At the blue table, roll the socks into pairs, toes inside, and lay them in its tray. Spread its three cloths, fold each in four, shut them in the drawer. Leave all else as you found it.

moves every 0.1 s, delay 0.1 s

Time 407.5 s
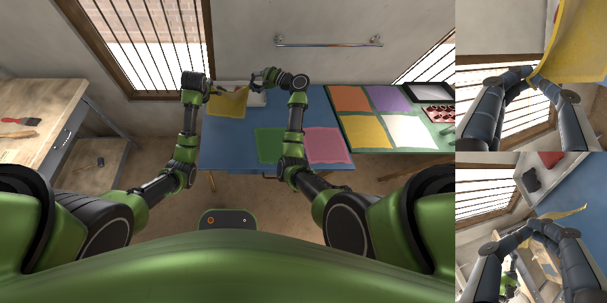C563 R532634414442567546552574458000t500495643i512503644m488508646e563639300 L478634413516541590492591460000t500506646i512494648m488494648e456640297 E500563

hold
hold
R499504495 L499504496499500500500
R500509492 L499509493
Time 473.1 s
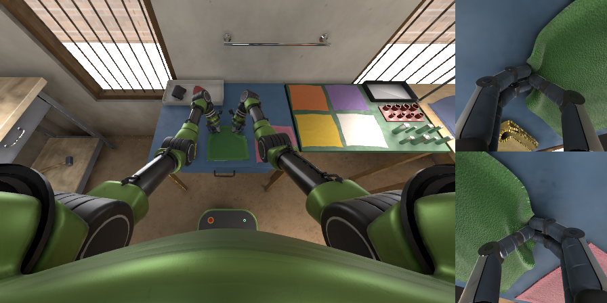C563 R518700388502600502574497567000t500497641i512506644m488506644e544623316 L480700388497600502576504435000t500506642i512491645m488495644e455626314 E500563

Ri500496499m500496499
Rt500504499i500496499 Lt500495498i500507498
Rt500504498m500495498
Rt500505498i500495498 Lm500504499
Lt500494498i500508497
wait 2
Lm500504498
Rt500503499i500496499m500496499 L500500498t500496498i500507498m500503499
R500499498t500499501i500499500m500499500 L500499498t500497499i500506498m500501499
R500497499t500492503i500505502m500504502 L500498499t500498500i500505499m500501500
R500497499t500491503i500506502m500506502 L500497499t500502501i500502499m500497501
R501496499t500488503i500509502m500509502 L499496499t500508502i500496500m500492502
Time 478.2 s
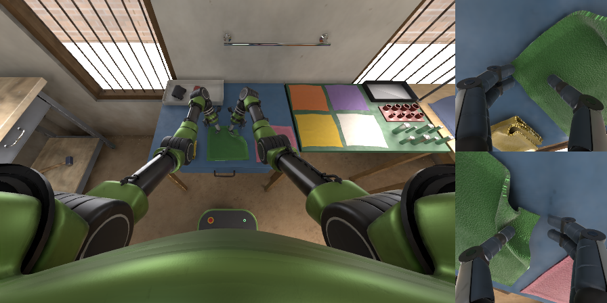C563 R515696388501600501576499565048t500467645i512532647m488532647e543624314 L477697390496600503576505435048t500533645i512468647m488468646e454626314 E500563

R492500494498503503500 L501503499
R494500495497503503500 L501503499
R496500496498503503500 L501503499
R498502498 L501503499
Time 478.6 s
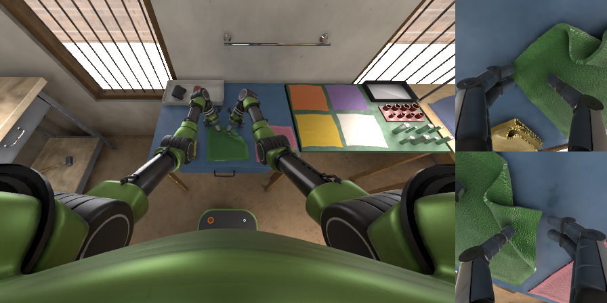C563 R512696386497600498578503562048t500467645i512532647m488532647e543625314 L478698390496600503576505435048t500533645i512468647m488468646e455625315 E500563

R499504499499501501500
R500506499 L500502499
R500507499 L500503499
hold
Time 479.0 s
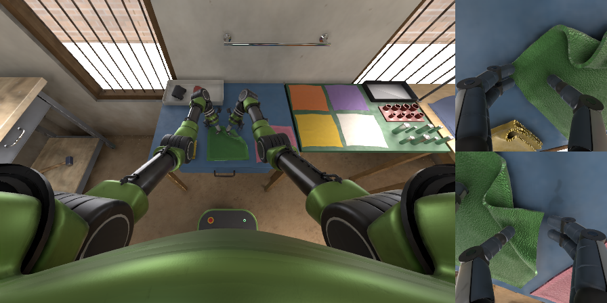C563 R511698386496600497579505561048t500467645i512532647m488532647e543623315 L478699390496600503576505435048t500533645i512468647m488468646e455625315 E500563

hold
Lt500501501
Rt500499500
Lt500502501
R501501499
R503501500
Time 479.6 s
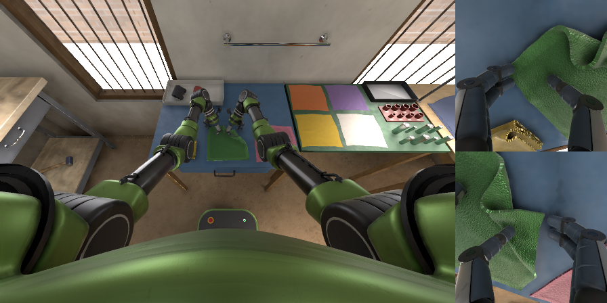C564 R509697383496600497579505562048t500467645i512532647m488532647e541620313 L476697387497600503576505436048t500533645i512468647m488468646e453622313 E500563

R505501501500499500500t500499501
R508500503 Lt500502501
R510500504
R512501505501499500500t500502500 Lt500502501
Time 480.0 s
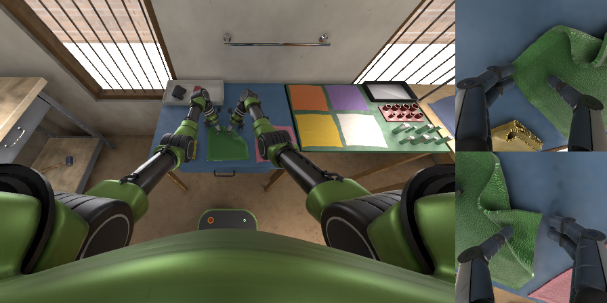C564 R511697384495600496578506562051t500464646i512532647m488532647e541619315 L476697387497600503576504436048t500533645i512468647m488468646e453622313 E500563

R512501505t500503500
R512500505501498499500t500504500
R512500504
R511501504500498499500t500505499 Lt500502500
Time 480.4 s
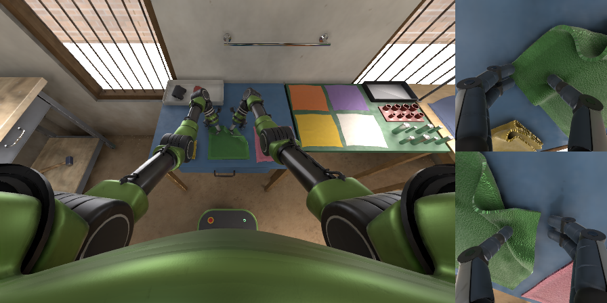C564 R514697386495600497577506563052t500464646i512532647m488532647e543616317 L476697387497600503576504436048t500533646i512468647m488468646e453622313 E500563

R510501503t500505499
Rt500506499
hold
Rt500503500
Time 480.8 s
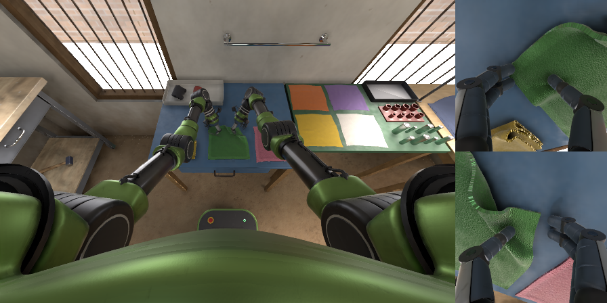C563 R519699391496600497577506564047t500468645i512532647m488532647e546614323 L478699390497600503576504435049t500534645i512468647m488468646e455624316 E500563

hold
Rt500498500
Rt500497500
R501499499 Lt500501501
R502499499503501497500
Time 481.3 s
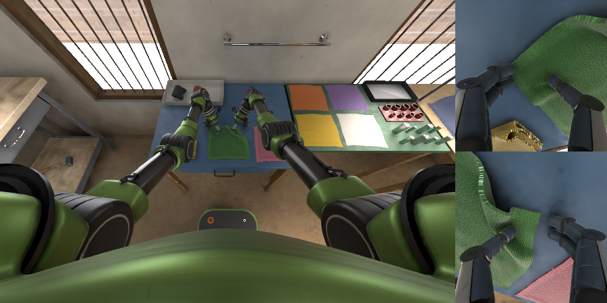C563 R519699391496600497577505564047t500468645i512532647m488532647e546614323 L478699390497600503576504435049t500534645i512468647m488468646e455624316 E500563

R503499499505502494500
R503499498507503492500
R503499500507503492500
R502499500505502494500
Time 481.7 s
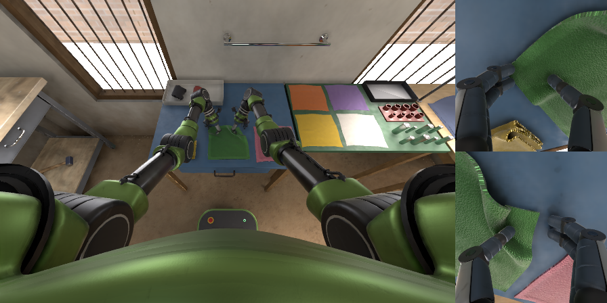C563 R520699391501600501578498563048t500467645i512532647m488532647e545621318 L478699390497600503576504435049t500534646i512468647m488468646e455624316 E500563

hold
hold
Rt500500501
hold
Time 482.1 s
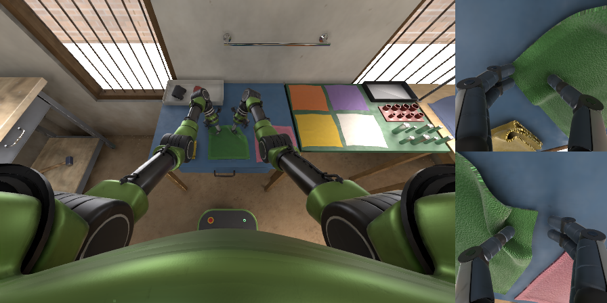C564 R519697388506600505578492561049t500466646i512532647m488532647e543622312 L476697387497600503576504436049t500534646i512468647m488468646e453622313 E500563

R501501499
R503501499
R506501500
R508501501500501500500
R510501501
R511501501t500501500
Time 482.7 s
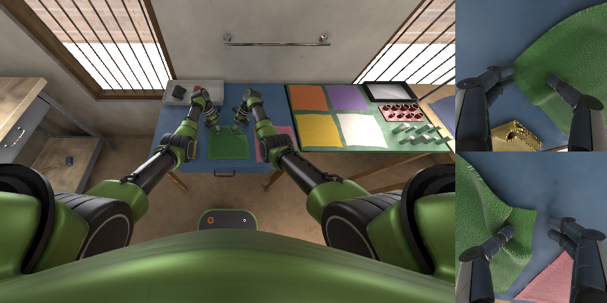C564 R520697389506600505579492561049t500466646i512532647m488532647e543622313 L476697387497600503576504436049t500534646i512468647m488468646e453622313 E500563

R511501501500501499500
R512501501t500501499
R512501501500501499500
R512501501500501500500
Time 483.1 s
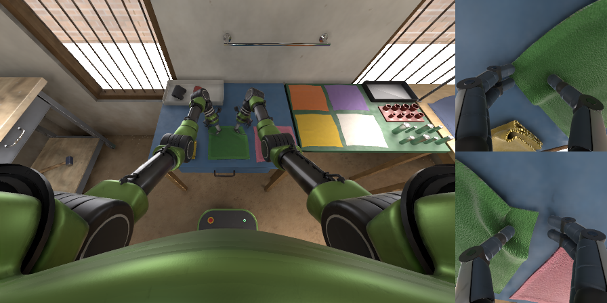C563 R526699393507600505580492560049t500466646i512532647m488532647e547623316 L478699391497600503576504435049t500534646i512468647m488468646e455624316 E500563

R510501501501501500500
R509501501501501500500
R508501500
hold
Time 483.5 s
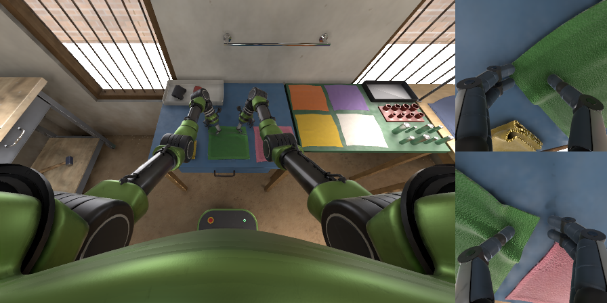C563 R529699393506600506580492559049t500466645i512532647m488532647e548624316 L478699390497600503576504435049t500534646i512468647m488468646e455624316 E500563

Rt500501501
hold
hold
R501498498 Lt500501500
R500496498
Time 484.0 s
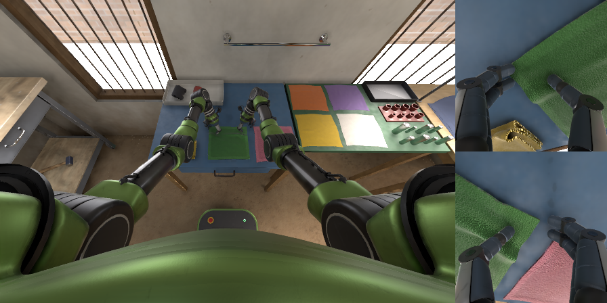C564 R528697390506600506580492559049t500466646i512532647m488532647e547621313 L476697387497600503576504436049t500534646i512468647m488468646e453622313 E500563

R499494498
R497494497
R495495496499499500500
R493498495498497501500 L500502498500500500500
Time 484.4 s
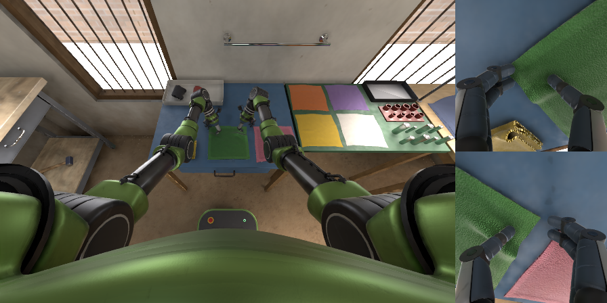C563 R530697393507600506581491558048t500467646i512532647m488532647e549625315 L478699390497600503576504435049t500534645i512468647m488468646e455624316 E500563

R491499494498496502500t500499500
R490500493499496502500 Lt500501501
R489499493499496502500 L500502498500499500500
R490499493499496502500
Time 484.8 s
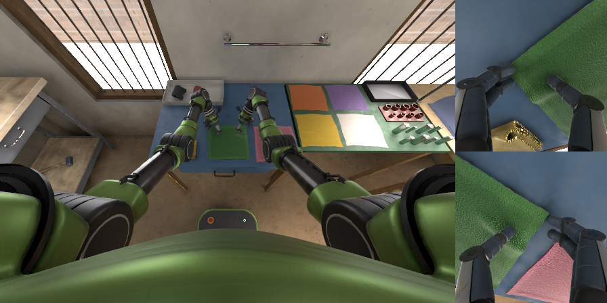C563 R527697391505600504578494562049t500467646i512532647m488532647e548625315 L478699390497600503576504435048t500533645i512468647m488468646e455624316 E500563

R491500494498496502500
R494501495498496502500 L500502499500500500500
R496502497
R498503498
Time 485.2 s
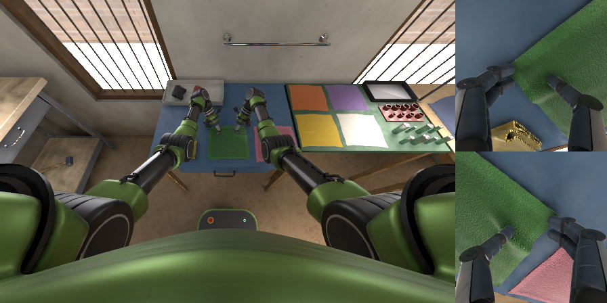C563 R524697390502600502576497565049t500466646i512532647m488532647e547624315 L478699390498600502576503436048t500533646i512468647m488468646e455624317 E500563

R500505499 L500502498500500500500
R500506499
hold
R500502499
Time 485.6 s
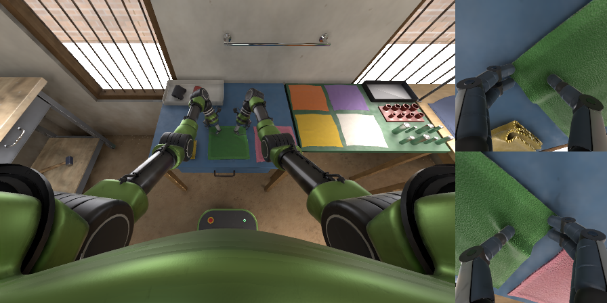C563 R524699389502600502575497566049t500466646i512532647m488532647e546623316 L478699390498600502576502435048t500533646i512468647m488468646e454623317 E500563

hold
hold
R500501498t500501500i500499500m500499500 L501502497t500500499
R499501497501500499500t500506498i500496499m500496499 Lt500494499i500504500m500504500
R498502496t500511497i500492498m500492498 L502502496501500501500t500489498i500508499m500508499
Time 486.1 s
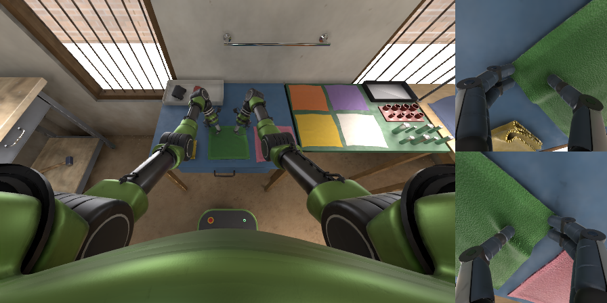C563 R523699390502600502575498566049t500466646i512532647m488532647e546623317 L478699391498600502576502435048t500533646i512468647m488468646e454623317 E500563

R497502496t500514497i500489498m500489498 L503502496501500502500t500486497i500511498m500510498
R497501496501500499500t500512498i500490499m500491499 L503502495501500502500t500488497i500510498m500510498
R498500496t500509498i500492499m500492499 L502501496501500502500t500490498i500509499m500508499
R498500496502500498500t500508498i500493499m500493499 L502501496t500492499i500507499m500507499
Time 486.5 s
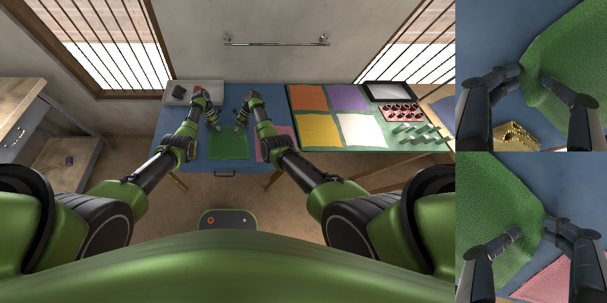C563 R522700389502600503575496566027t500478643i512523645m488523645e546625315 L479700390497600503576504435027t500522643i512477645m488477645e455625316 E500563

R498500496t500507499i500494499m500493499 L502501496501500501500t500493499i500506499m500506499
R497500496t500506499i500494499 L503500496502500502500t500494499i500505499m500505499
R498500497501500498500t500503500i500497500m500497500 L503500496t500498501i500502501m500502501
R499500497t500500501i500499501m500500501 Lt500501502i500500501m500500501
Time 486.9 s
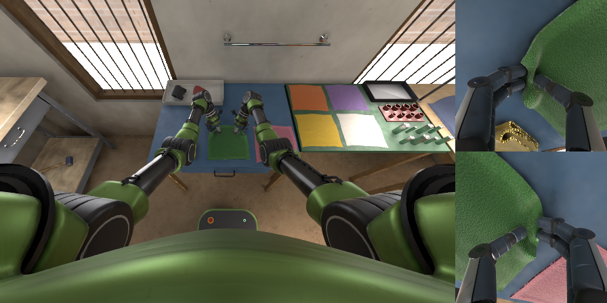C563 R522700388504600504575494566013t500486642i512516644m488515644e545627312 L480700389496600504576506436012t500513642i512484644m488484644e456626314 E500563

Rt500498502i500501501 Lt500503502
R500500498t500497502i500501501m500502501 Lt500503502i500499501m500499501
Rt500497502i500501501m500502501 Lt500504502
Rt500497502 Li500499501m500499501
Rt500496502i500501501
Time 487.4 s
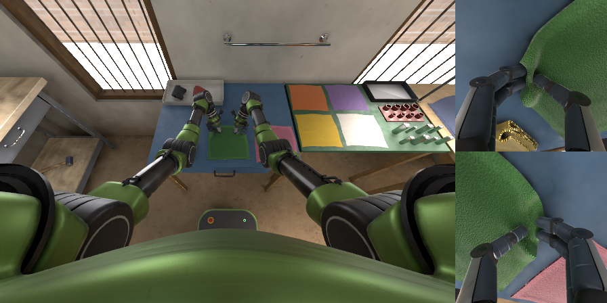C563 R521700387506600505575493566014t500485643i512517646m488517645e545627312 L480700388494600505576507436013t500514643i512484645m488483646e456627313 E500563

Rm500501501 Lt500504502i500499501
R499501497501500500500i500502501m500501501 L501502498501500501500t500505502i500498501m500499501
R498502496502500499500i500501501 L502502497
R497502496502500498500t500496502 L503502496502500502500t500505502
R496502496502500498500 L504502495502500503500t500504502
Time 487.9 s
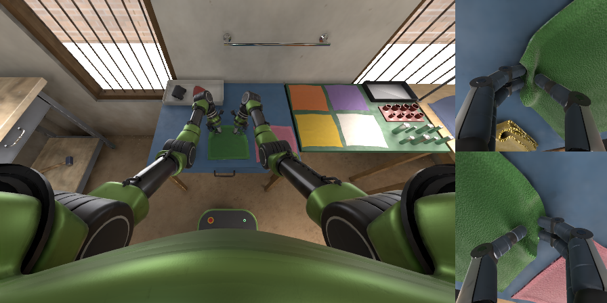C563 R521700387506600506575491566016t500485644i512518647m488518646e545628311 L481700388494600506576509436015t500514644i512483646m488482647e456628312 E500563

R496502496502500498500t500501500i500496499m500496499 L504502495502500503500t500499500i500503499m500504499
R497503495502500497500t500506498i500492497m500492498 L503503495502500503500t500495498i500508497m500508497
R497502495502500497500t500509497i500489496m500490497 L503503496502500502500t500492497i500510497m500510496
R497502496502500497500m500492497 L503502496502500502500m500508497
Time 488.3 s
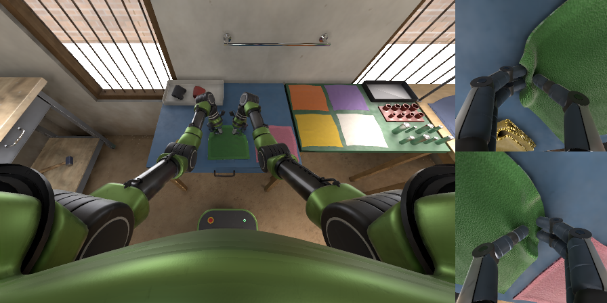C563 R520700386509599509574487566008t500489643i512514645m488514645e544630309 L482700387490599508576513436007t500510642i512487645m488487645e457630310 E500563

Rt500506498i500493498m500494498 Lt500495499i500505499
Ri500495499m500495499 Li500505499m500505499
Rt500504499m500495499 L500500498500500501500t500496499
Ri500496499m500494498 Lt500496499m500506499
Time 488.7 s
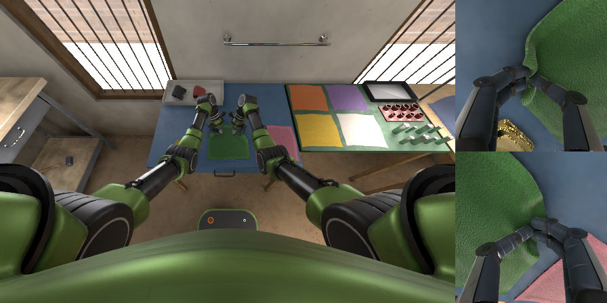C563 R519700386511599510574485566000t500494641i512509644m488510645e543632307 L482700387489599510576515436002t500508642i512489645m488489645e458631308 E500563

Ri500496499 Lt500495498i500506498
Rt500502500m500496499 Lm500506498
Ri500497499 Li500507498m500506498
Rt500503499m500496499
Ri500496499
Rt500503499 L500501499t500494498
Rm500496499 Lm500506498
hold
Rt500503499
Rt500504499i500496499m500496499 Lm500507498
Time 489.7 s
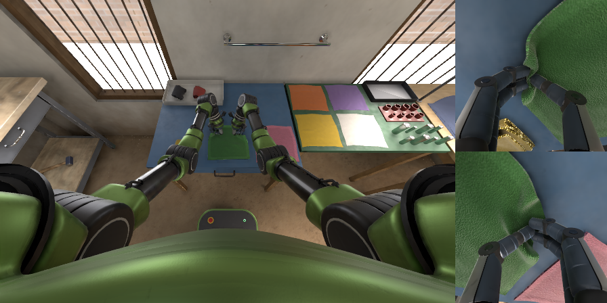C563 R519700386511599510574485566000t500497642i512505644m488506644e543632307 L482700387488599510575515436001t500508642i512489645m488490645e458631308 E500563

hold
Rm500495499
Rt500504498i500495498 L500501499500500499500
R500500498499500501500m500494498
Rt500505498 Li500507498
R500500498499500502500 L499501498500500499500
R500500498499500502500 L499501498500500498500
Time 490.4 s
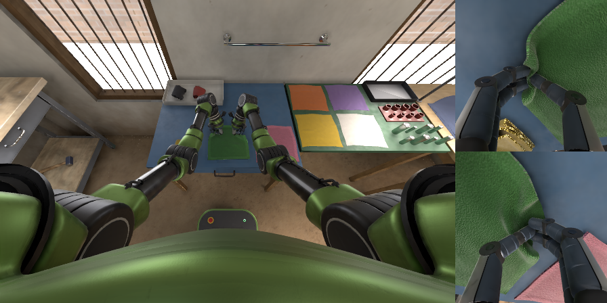C563 R519700385510599509574486566000t500497642i512505644m488505645e543632307 L482700387489599510575515436001t500508643i512489645m488490645e458631308 E500563

R500500498498500502500 Lt500493497
R500500498498500502500t500501500i500497500m500497499 L499501499500501498500i500507497
R500500498498500502500t500496502i500502501m500502501 L499500499500501498500
R500500498498500502500t500492503i500505502m500505502
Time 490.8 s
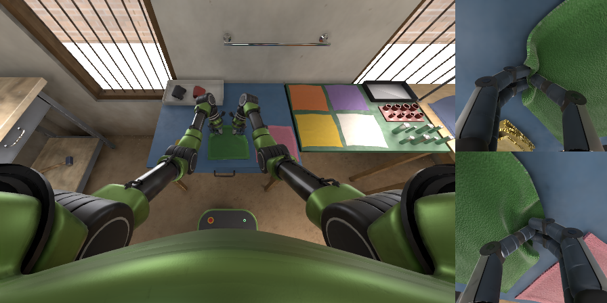C563 R519700385508599508574489566000t500497642i512505645m488505645e544631308 L482700387491599510575513436001t500508643i512490645m488490645e457632308 E500563

R500500498498500502500t500491503i500506502m500506502 L500500499500500498500
R501500498498500502500t500491503i500506502m500506502 L500500499500500498500
R501500498498500502500t500491503i500506502m500506502 L500500499500500498500
R500501498498500502500t500491503i500506502m500505502 L500500499500501498500
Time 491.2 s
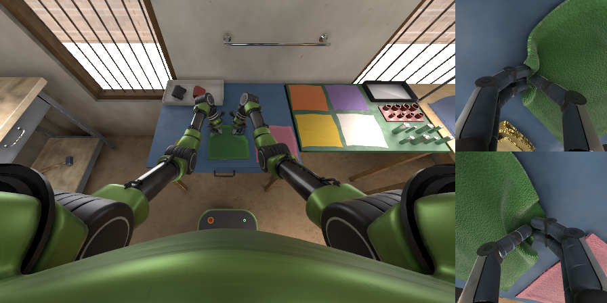C563 R519700385506600505574492566001t500491644i512509646m488510646e544630309 L482700387494599510576512436001t500508643i512490645m488490645e457632308 E500563

R500501499498500502500t500491503i500506502m500505501 L500500499500501497500
R500501499498500502500t500491503i500506502
R500501498498500502500t500491503i500507502m500504501 L499499499500500497500
R500501498498500503500t500492502i500506501
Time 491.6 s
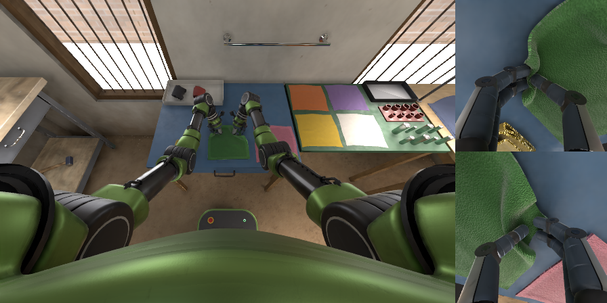C563 R519699385503600503575495566008t500487645i512512647m488513647e545629310 L482700387496599510575509435001t500508643i512490645m488490645e456632308 E500563

R500501498498500503500t500491502i500506501m500503500 L499499499500500498500
R501501498498500502500 L500499499500501498500
R501501498498500502500t500492501i500504500 L500499499500501497500
R500501498498500502500t500493502
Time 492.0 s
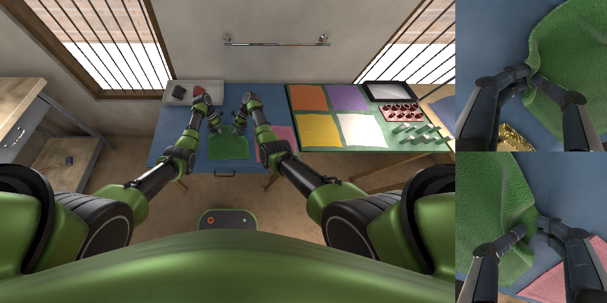C563 R519699385500600501575499567013t500484646i512514647m488515647e545628311 L482700387499599510575507435001t500508643i512490645m488490645e455632307 E500563

R500501499497500503500t500493502i500505501m500502501 L499499499500500497500
Rt500498501i500502501m500499500
R500500499498500502500t500502499i500499500m500497499 L500499499500500498500
R500500499498500502500m500497499 L500498499500501498500t500493497
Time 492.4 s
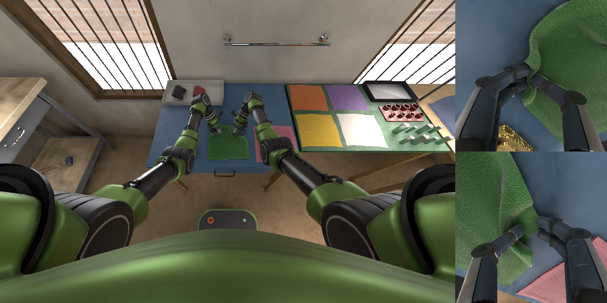C563 R519699385497600498575503566017t500482646i512516646m488516647e546626313 L482700387502599510575505434001t500508643i512490645m488490645e454632307 E500563

R501500500498501502500t500500499i500501500m500501499 L500498499500501497500
R503499501498501502500t500498500i500502500m500503500
R504499502498501502500t500496500i500505500m500505500 L499499499501500498500
R505499504499502502500t500496500i500506501 L499499499501500498500
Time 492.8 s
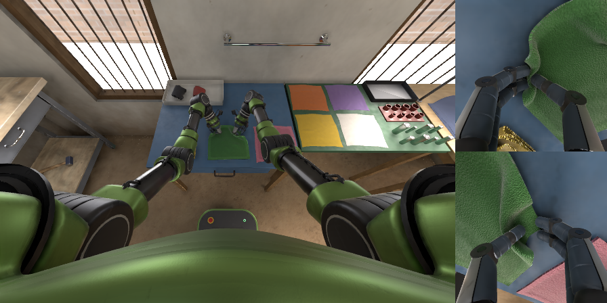C563 R520699385495600496575507566016t500482645i512515646m488516646e546624315 L482699387505599510575503434001t500508643i512490645m488490645e454633307 E500563

R506498505499502502500t500494500i500509501m500504500 L499499499500500497500
R505498504499502502500i500508502
R505498504t500495500i500511501m500505500 L500499499500501498500
R504499503499501501500t500498500i500509501 L500499499500501498500
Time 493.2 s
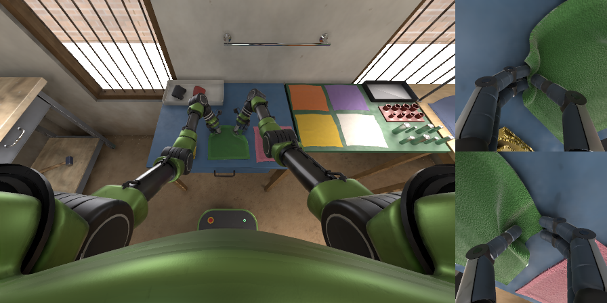C563 R521699387493600494576509564027t500476645i512521646m488521646e548621318 L482699387508599510575501434001t500508643i512490645m488490645e453633307 E500563

R504499503500502500500t500497500i500511501m500505500
R503500502501502499500i500510501 L500499498500500498500
R503500501501502499500t500496500i500511501m500505500 L500498499500500498500
R503500501501502499500 L500498499501500498500
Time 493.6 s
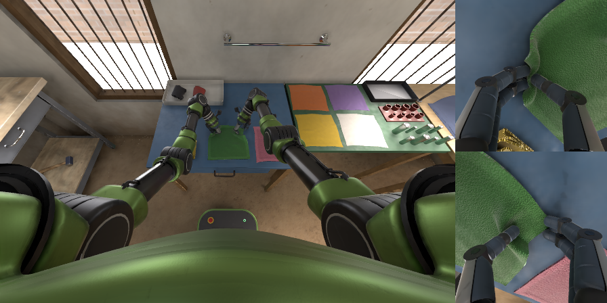C563 R522699389493600495577509563036t500473645i512528646m488526646e548618321 L482699386510599510574499433001t500508643i512490645m488491645e453633307 E500563

R503500501501502499500t500495500i500510501m500504500 L500499499501501498500
R502500501501502499500i500509501m500503500
R502500500501502499500t500495500i500510501m500504500 L500499499500500498500
R502500500t500497500i500508501
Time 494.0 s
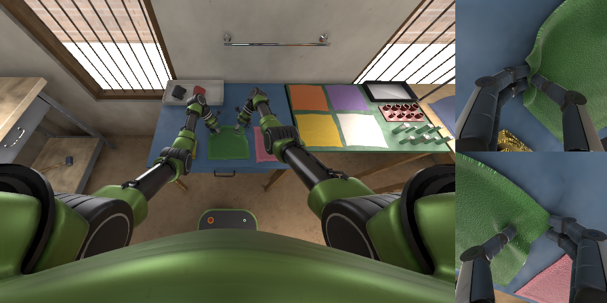C563 R523699390494600496579507561046t500469645i512534646m488530646e548618321 L482699387512599511574498433001t500508643i512490645m488491645e452633307 E500563

R502500499500501499500 L499499499500500499500
R502500499500501499500i500505501
Rt500501500i500503500m500499500
Rt500506500i500496500m500496500
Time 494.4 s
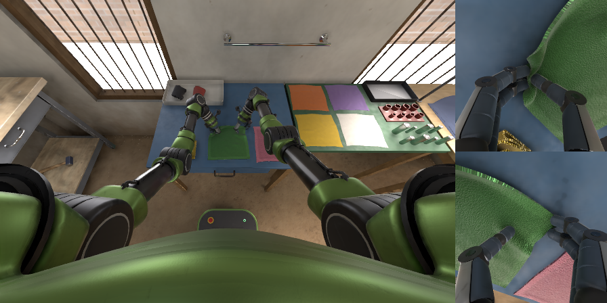C563 R524699391495600497580506560051t500467645i512537647m488532646e548618321 L482699387513599511574497433001t500508643i512490645m488491645e452633307 E500563

Rt500511498i500492499m500492499
Rt500512497i500489499m500490498
Rt500507498m500493499
Rt500490502i500502501m500506501
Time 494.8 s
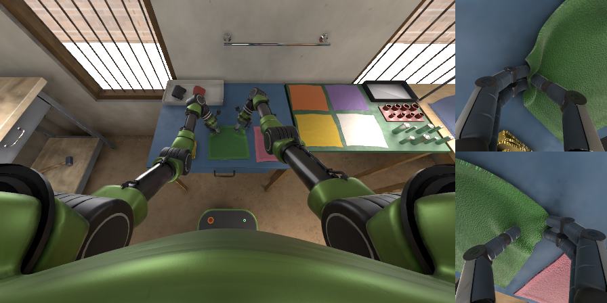C563 R524699391495600497580506560032t500477643i512529646m488524645e548618320 L482699387513599511574497433001t500508643i512490645m488491645e452633307 E500563

Rt500488503i500506502
Rt500490502i500507501m500508501
Ri500507501
Ri500506501
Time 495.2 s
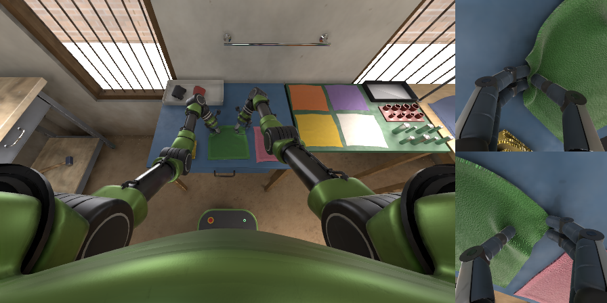C563 R524699390495600497580506560047t500467646i512531646m488532646e548618320 L482699386513599511574497433001t500508643i512490645m488491645e452633307 E500563

Ri500505501
Ri500505501
R500496497
R499493497i500505501
R498492496501499499500
R497494496502498498500i500502500
